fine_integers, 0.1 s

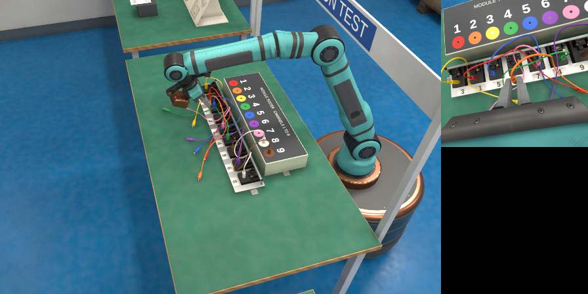R 770 -68 919, -51 -6 -86, -11 99 0, 11. Base. Camera 925 1175 1962, -11 -68 -72, -99 17 0
76968,-6833,91877,1490,-25942,392,1116,0,0,0

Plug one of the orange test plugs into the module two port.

76601,-6715,91538,1466,-25766,455,2,-11,1,2
